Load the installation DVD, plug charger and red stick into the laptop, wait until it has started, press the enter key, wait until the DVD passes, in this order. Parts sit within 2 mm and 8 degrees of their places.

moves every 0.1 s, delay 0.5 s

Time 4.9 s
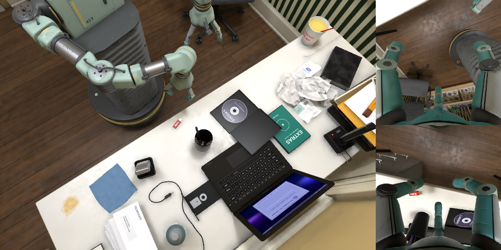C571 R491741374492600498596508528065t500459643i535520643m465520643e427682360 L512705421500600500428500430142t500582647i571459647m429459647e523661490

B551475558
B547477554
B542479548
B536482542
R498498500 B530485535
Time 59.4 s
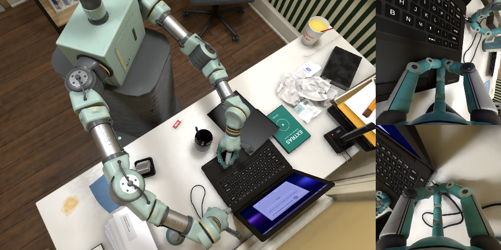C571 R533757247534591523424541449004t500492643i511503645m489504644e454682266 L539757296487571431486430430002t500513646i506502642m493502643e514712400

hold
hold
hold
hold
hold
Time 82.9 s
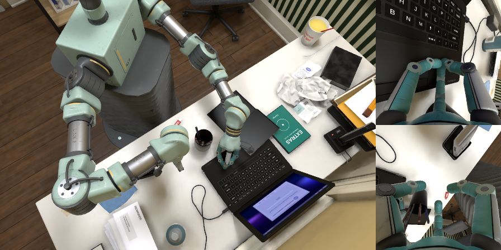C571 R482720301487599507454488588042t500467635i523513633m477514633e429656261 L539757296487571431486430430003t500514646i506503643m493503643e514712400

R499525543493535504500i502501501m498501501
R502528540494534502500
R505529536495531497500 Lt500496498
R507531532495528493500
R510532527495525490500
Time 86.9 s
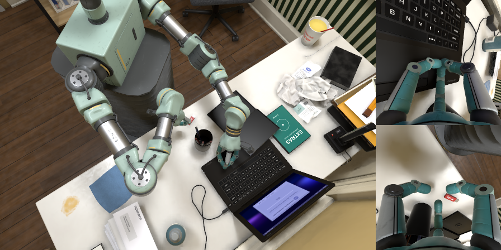C571 R485748339500600500558500581034t500475633i521512632m478512632e464684272 L539757296487571431486430430002t500513647i506503643m493503643e514712399

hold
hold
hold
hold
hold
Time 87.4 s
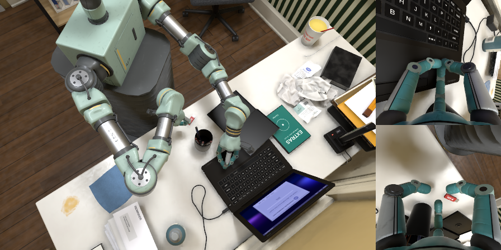C571 R485748339500600500558500581034t500475633i521512632m478512632e464684272 L539757296487571431486430430003t500514646i506503643m493503642e514712399

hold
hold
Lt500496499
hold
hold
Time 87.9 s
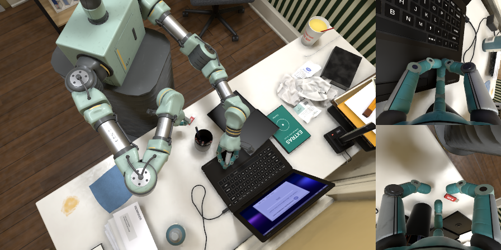C571 R485748339500600500558500581034t500475633i521512632m478512632e464684272 L539757296487571431486430430003t500514646i506503643m493503642e514712399

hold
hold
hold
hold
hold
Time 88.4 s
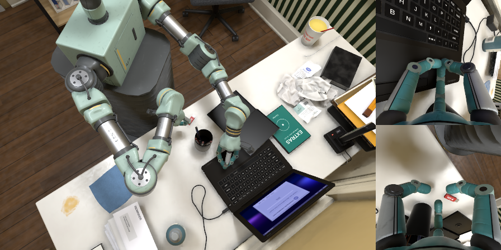C571 R485748339500600500558500581034t500475633i521512632m478512632e464684272 L539757296487571431486430430002t500513647i506503643m493503642e514712399

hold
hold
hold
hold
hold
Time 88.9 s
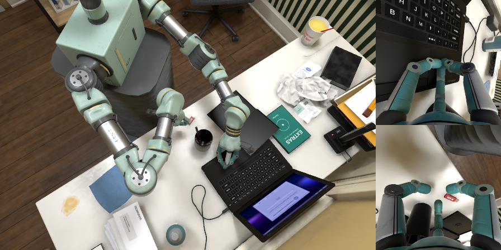C571 R485748339500600500558500581034t500475633i521512632m478512632e464684272 L539757296487571431486430430002t500513647i506503643m493503642e514712399

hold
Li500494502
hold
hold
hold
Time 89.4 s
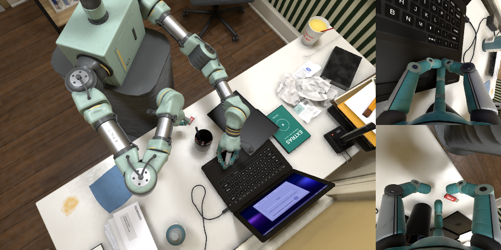C571 R485748339500600500558500581034t500475633i521512632m478512632e464684272 L539757296487571431486430430002t500513647i506503643m493503642e514712399

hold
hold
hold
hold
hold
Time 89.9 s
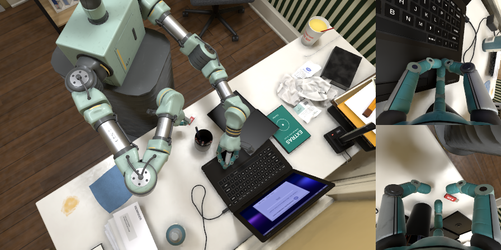C571 R485748339500600500558500581034t500475633i521512632m478512632e464684272 L539757296487571431486430430002t500513647i507503643m493503642e514712399

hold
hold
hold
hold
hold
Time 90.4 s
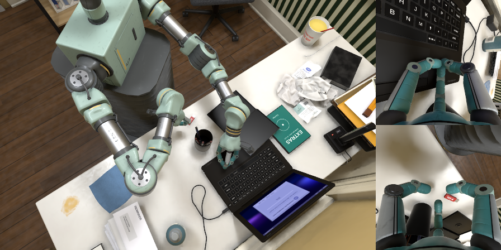C571 R485748339500600500558500581034t500475633i521512632m478512632e464684272 L539757296487571431486430430002t500513647i507503643m493503642e514712399

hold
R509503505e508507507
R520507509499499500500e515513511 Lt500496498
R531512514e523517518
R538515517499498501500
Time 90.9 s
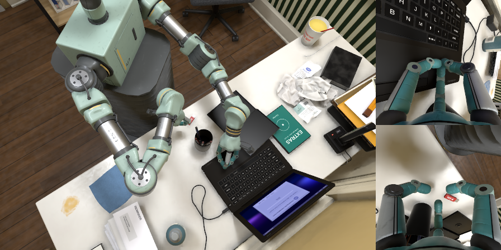C571 R485748339500600500558500581034t500475633i521512632m478512632e464684272 L539757296487571431486430430002t500513647i507503643m493503642e514712399

R536521515
R530525511
R520527505500499500500
R511525501
R505522500
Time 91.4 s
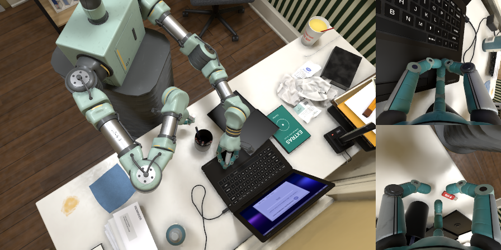C571 R490751341500600500558500582034t500475633i521512632m478512632e467686275 L539757296487571431486430430002t500513646i507503642m494503642e514712399

R501517499
R501511500
R500506500
hold
hold
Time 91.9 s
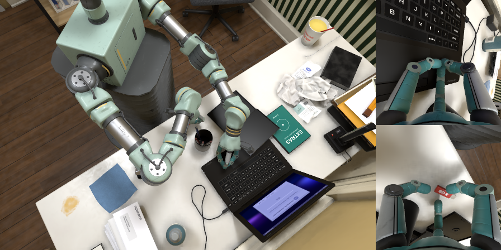C571 R499760344499600499556501583034t500475633i521512632m478512632e473692281 L539757296487571431486430430002t500513646i507503642m494503642e514712399

hold
hold
hold
Rt500501500m501500500 Lm502492502
Rt500505500i496498500m504498500
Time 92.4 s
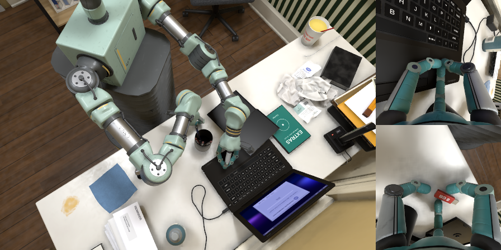C571 R500764344499600499556501583034t500475633i521512632m478512632e473695281 L539757296487571431486430430002t500513646i507503642m494503642e514712399

hold
Rt500504500i496498500m504497500
Rt500503500i496497500m504497500
Rt500503500i496497500m504498500
Rt500503500i496498500m504498500
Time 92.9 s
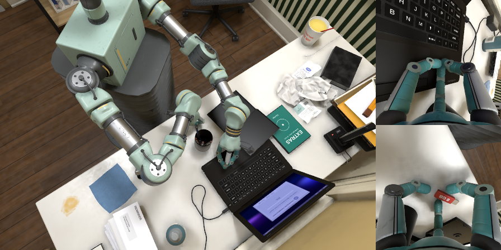C571 R500764344499600499556501583033t500476633i521512632m479512632e473695281 L539757296487571431486430430002t500513646i507503642m494503642e514712399

Rt500501499i496498498m504498498
Rt500505496i490495493m510495493
Rt500509492i484492487m516492487
Rt500507494i486494489m514493489
Rt500503498i489496493m511496493
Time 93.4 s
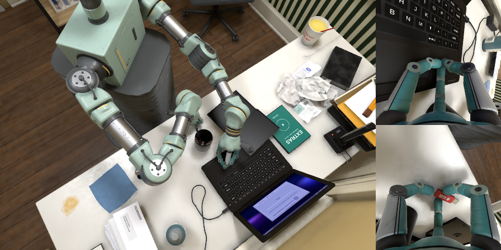C571 R500764344499600499556501583020t500482633i516509633m484509633e473695281 L539757296487571431486430430002t500513646i507503642m494503642e514712399

Ri488497493m512497493
R499493501t500503500i489497495m512497495 Lt500497499
R498484503
R498476504m511497494
R498473504t500502499i490498495m510498494 Lt500497498
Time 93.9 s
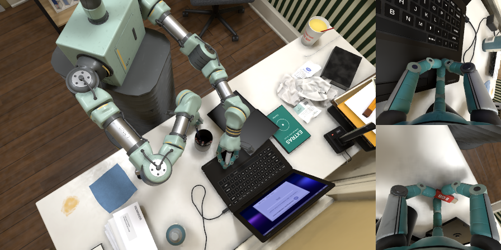C571 R500764344499600499556501583014t500486629i515506631m485505631e473695281 L539757296487571431486430430002t500513646i507503642m494503642e514712399

R498477504t500501500i492499496m509500496
Rt500499500i493500497m507501497
R499492502t500499501i494501498m506501498
Rt500498501i495501498m505501497
hold
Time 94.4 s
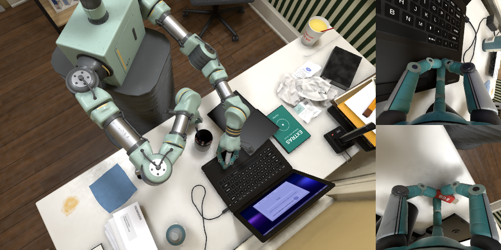C571 R499760345500600499556501583013t500487630i515505631m486505631e473694281 L539757296487571431486430430003t500514647i507503642m494503642e514712399

Ri496500498m504500498
Rt500499502i498502501m501501501
hold
Rt500500501m502501500
Ri497501499 Lt500496499
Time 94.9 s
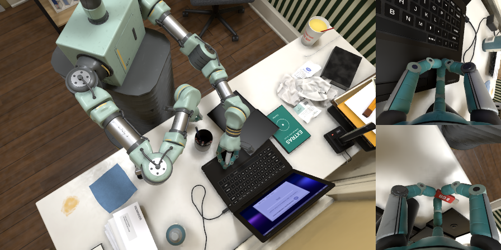C571 R499755346499600499556501583015t500485631i515506632m486507632e474690281 L539757296487571431486430430003t500514646i507503642m494503642e514712399

Rm503501499
Ri496500499
Ri496500498m504500498
hold
Ri495499498m505500498
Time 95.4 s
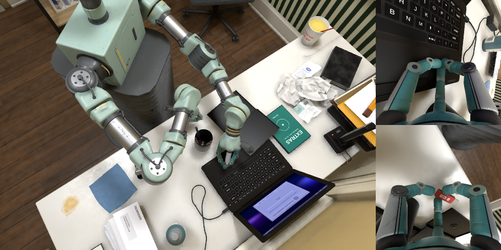C571 R499755346499600499556501583018t500484633i515508634m485508634e474690281 L539757296487571431486430430003t500514646i507503642m494503642e514712399

Ri495499497
Rm505499498
Rm505499497
Ri494499497
Rm506499497
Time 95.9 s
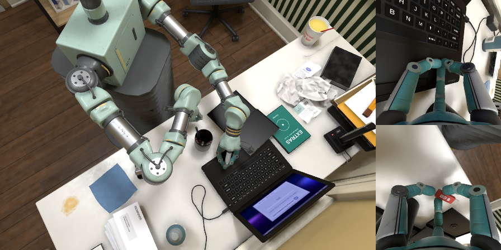C571 R499755346499600499556501583018t500484633i515509634m485508634e474690281 L539757296487571431486430430002t500513647i507503642m494503642e514712399

Ri494499496
Rm506499497
Ri493498496
Rm507499497
hold
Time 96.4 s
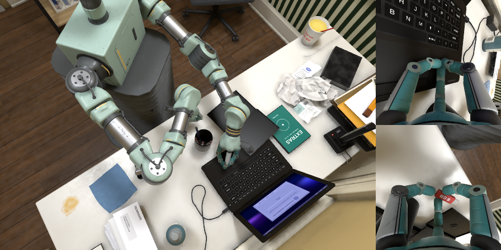C571 R499755346499600499556501583017t500484633i515508634m485508633e474690281 L539757296487571431486430430002t500513647i507503642m494503642e514712399

Ri492498496
hold
Rm507499497
Ri491499495
hold
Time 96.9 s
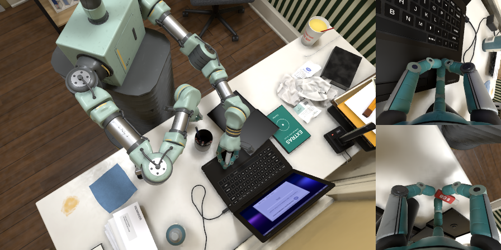C571 R499755346499600499556501583017t500484633i515508633m485508633e474690281 L539757296487571431486430430002t500513647i507503642m494503642e514712399

Rm508500497
hold
Ri490499495
Rt500501499i495499497m504499498
Rt500505497i491496495m508496495
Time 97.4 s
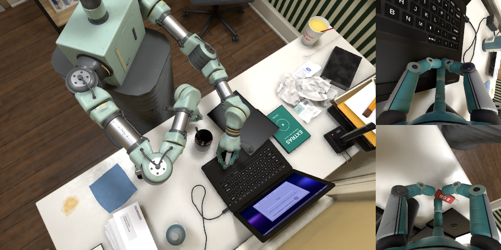C571 R499755346499600499556501583017t500484633i515508633m485508633e474690281 L539757296487571431486430430002t500513647i507503642m494503642e514712399

Rt500509494i486493490m513493491
Rt500511493i482491486m517492487
Rt500508495i483493488m516494489
Rt500507496i484493488m514495491
Rt500506496i484494489m513495492
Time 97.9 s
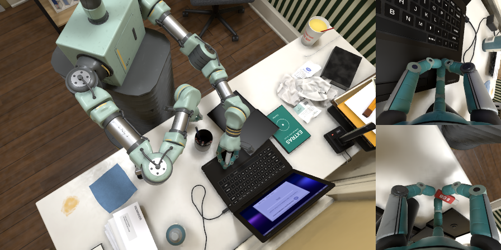C571 R499755346499600499556501583016t500485632i515508633m485507633e474690281 L539757296487571431486430430002t500513647i507503642m494503642e514712399

Ri485495490m513495493
Rt500505496m512496493
Rt500505497i486495491
Ri486496491m512496494
Rt500504497
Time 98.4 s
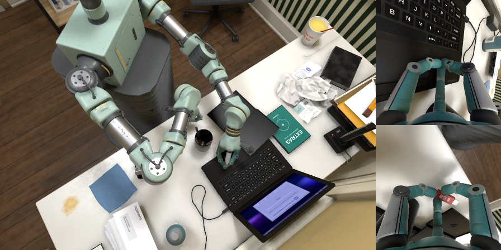C571 R499755346499600499556501583012t500488630i515506633m486505631e474690281 L539757296487571431486430430002t500513647i507503642m494503642e514712399

Rm511497494
Ri487496491
Rm511497494
hold
hold
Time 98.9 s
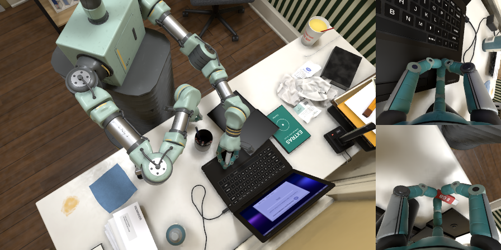C571 R499755346499600499556501583012t500488631i515506633m486506631e474690281 L539757296487571431486430430002t500513647i507503642m494503642e514712399

hold
hold
hold
hold
Rt500504498i486497491
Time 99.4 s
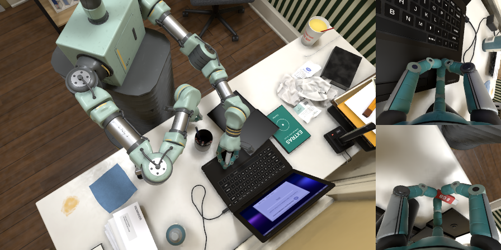C571 R499755346499600499556501583012t500488630i515506633m486506631e474690281 L539757296487571431486430430002t500513647i507503642m494503642e514712399

hold
hold
hold
Rm511498494
Rm511498495
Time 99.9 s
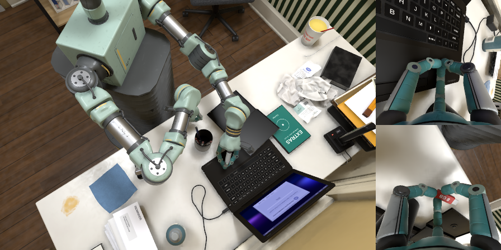C571 R499755346499600499556501583012t500488630i515506633m486506631e474690281 L539757296487571431486430430002t500513647i507503642m494503642e514712399

Ri487498492
hold
Rt500503498
hold
hold
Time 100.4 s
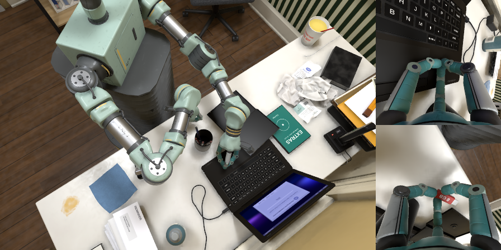C571 R499755346499600499556501583013t500488631i515506633m486506632e474690281 L539757296487571431486430430002t500513647i507503642m494503642e514712399

hold
Rm511498495
hold
hold
hold
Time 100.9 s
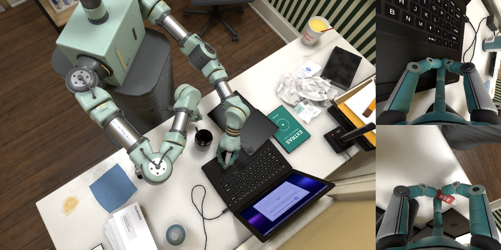C571 R499755346499600499556501583013t500489631i515507633m486506632e474690281 L539757296487571431486430430002t500513647i507503642m494503642e514712399

hold
hold
hold
Rm511499495
Rt500502499
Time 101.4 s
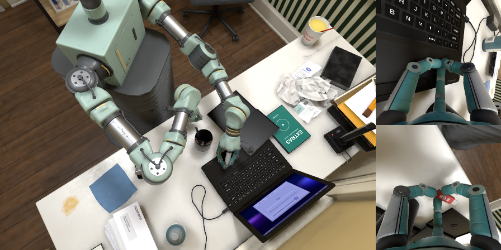C571 R499755346499600499556501583013t500489631i515507633m486506632e474690281 L539757296487571431486430430002t500513647i507503642m494503642e514712399

hold
hold
hold
Ri487498492
hold
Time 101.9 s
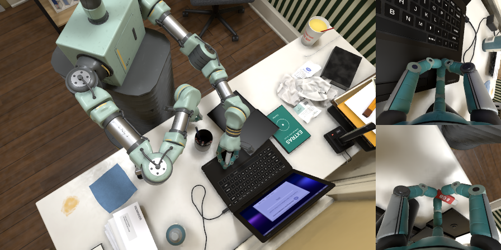C571 R499755346499600499556501583013t500489631i515507633m486506632e474690281 L539757296487571431486430430002t500513647i507503642m494503642e514712399

hold
hold
hold
hold
hold
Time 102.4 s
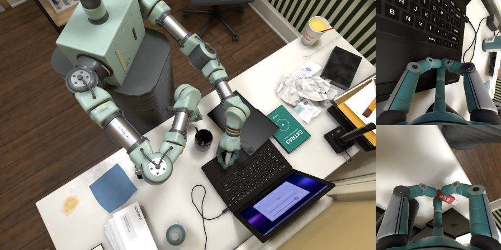C571 R499755346499600499556501583013t500488631i515507633m486506632e474690281 L539757296487571431486430430002t500513647i507503642m494503642e514712399

Lt500496498
hold
hold
hold
hold
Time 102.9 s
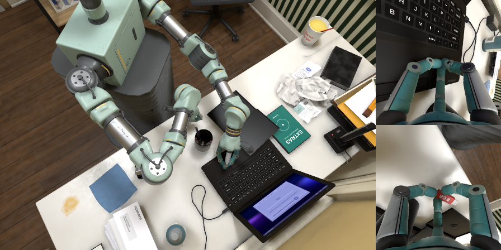C571 R499755346499600499556501583013t500488631i515507633m486506632e474690281 L539757296487571431486430430002t500513647i507503642m494503642e514712399

hold
hold
hold
hold
hold
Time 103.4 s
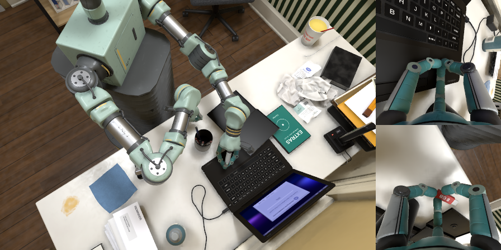C571 R499755346499600499556501583013t500488631i515507633m486506632e474690281 L539757296487571431486430430002t500513646i507503642m494503642e514712399

hold
Rt500501499
hold
hold
Rt500502498i486498491m511499494
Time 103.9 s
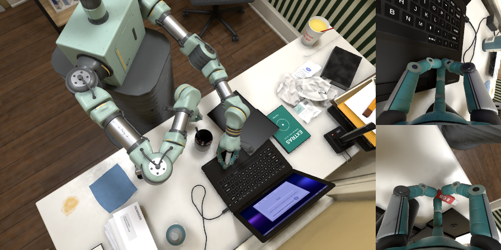C571 R499755346499600499556501583013t500488631i515507633m486506632e474690281 L539757296487571431486430430002t500513646i507503642m494503642e514712399

hold
hold
Rt500503498i484497489m513498493
hold
R499499500
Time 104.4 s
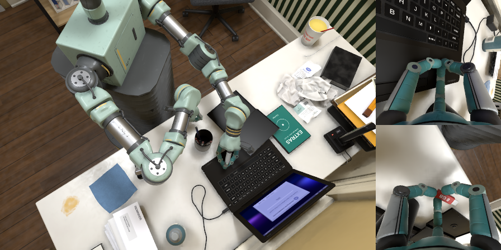C571 R499755346499600499556501583013t500488631i515507633m486506632e474690281 L539757296487571431486430430002t500513646i507503642m494503642e514712399

R490496498500499502500
R479493495501498505500
R464488489502496509500
R454484483503495513500
R453481472502495512500
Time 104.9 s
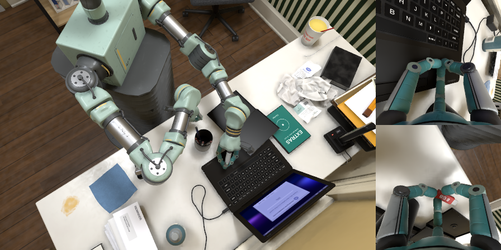C571 R499755346499600499556501583013t500488630i514507633m486506632e474690281 L539757296487571431486430430002t500513646i507503642m494503642e514712399

R458480460501496508500e454479467
R471481449500497502500 Lt500497499
R485483441499499496500
R497485437498500493500
R505487435498501491500t500502499 Lt500497498
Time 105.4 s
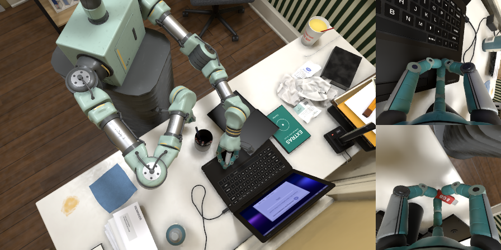C571 R491752343493600501554503584013t500488630i514507633m486506632e470689277 L539757296487571431486430430002t500513646i507503642m494503642e514712399

R511491435497501490500
R515496435497502491500
R518502437497506496500
R521508440497511504500
R524514444497515509500m513499494
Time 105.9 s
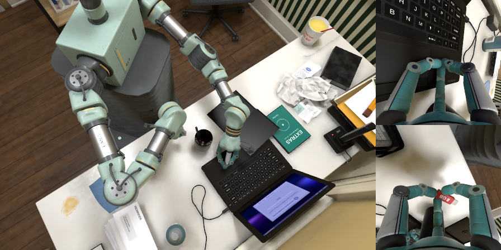C571 R481746322491600501551504586013t500488630i514507633m486506632e451682265 L539757296487571431486430430003t500514647i507503642m494503642e514712399

R526519447497517513500
R527523450497518514500
R527524452498518514500
R527523463497515512500 Lt500496499
R526522475497510509500
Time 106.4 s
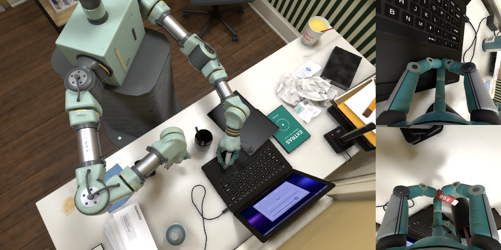C571 R486745301498600498555503583013t500488631i514507633m486506632e433679259 L539757296487571431486430430003t500514646i507503642m494503642e514712399

R525519490497506506500
R522517499497502504500
R517512502
R510507503t500502499
hold
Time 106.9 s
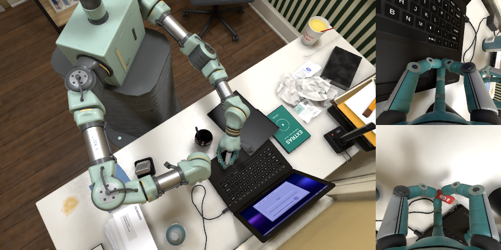C571 R497754281479598498571517568013t500488631i514507633m486506632e443681262 L539757296487571431486430430003t500514646i507503642m494503642e514712399

hold
hold
hold
hold
hold
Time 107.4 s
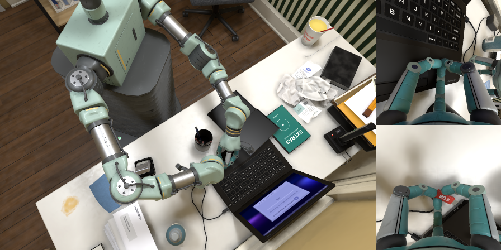C571 R504759280474596496572522565013t500488631i514507633m486506632e453684266 L539757296487571431486430430003t500513647i507503642m494503642e514712399

hold
hold
hold
hold
hold
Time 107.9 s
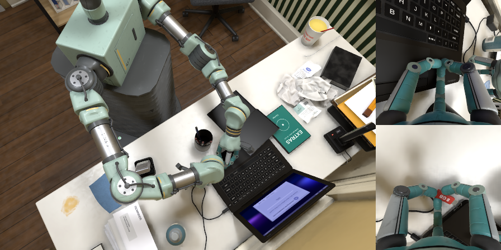C571 R504760280474597496572522565013t500488631i514507633m486506632e453684266 L539757296487571431486430430003t500513647i507503642m494503642e514712399

hold
hold
hold
hold
hold
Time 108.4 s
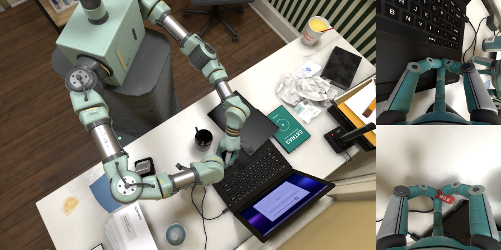C571 R504760280474597496572522565013t500488631i514507633m486506632e453684266 L539757296487571431486430430003t500513647i507503642m494503642e514712399

hold
hold
hold
hold
hold
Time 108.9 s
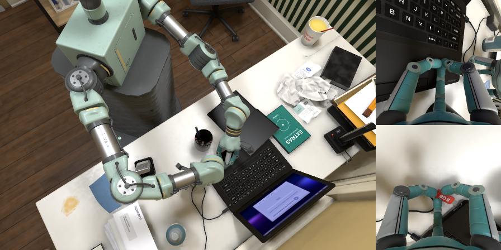C571 R504760280474597496572522565013t500488631i514507633m486506632e453684266 L539757296487571431486430430003t500513647i507503642m494503642e514712399

Rt500501500m513500495
hold
Rm513500494
Ri485497489
hold
Rm512500494
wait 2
Rm512500495
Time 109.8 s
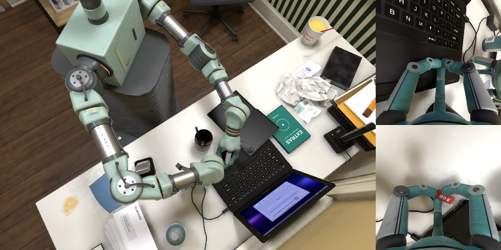C571 R504760280474597496572522565013t500488631i514507633m486507632e453684266 L539757296487571431486430430003t500513647i507503642m494503642e514712399

hold
hold
hold
hold
hold
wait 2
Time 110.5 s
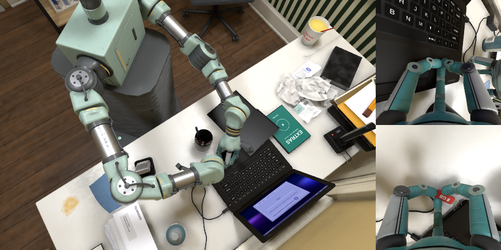C571 R504760280474597496572522565013t500488631i515507633m486507632e453684266 L539757296487571431486430430003t500513647i507503642m494503642e514712399

hold
Ri485497490
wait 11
Rt500501499 Lt500496498
hold
hold
Rt500502499
Ri485497489
Rm513499494
hold
hold
hold
hold
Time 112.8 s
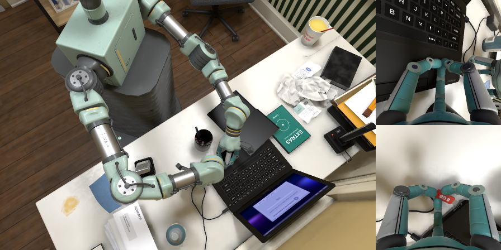C571 R504760280474597496572522565013t500488631i515507633m486507632e453684266 L539757296487571431486430430002t500513646i507503642m494503642e514712399

Rt500501499
hold
hold
hold
Rt500502499i484497489
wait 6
Rt500501499
hold
Ri485497489
hold
Ri484497489
Rt500502499 Lt500497499
hold
Lt500497498
hold
hold
hold
Rt500501500
hold
hold
R502500501501497501500i485497489
R504501501501495501500
R506500502500494502500
